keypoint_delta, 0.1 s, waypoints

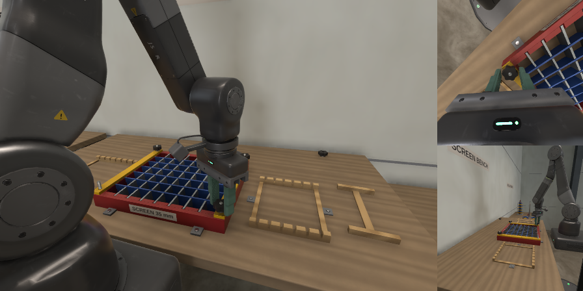R 0 280 375, 0 100 0, -62 0 79, 39. Base. Camera 345, -1 36 93, 100 2 0

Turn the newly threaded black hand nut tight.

R500500499475499532523499470 B500500500
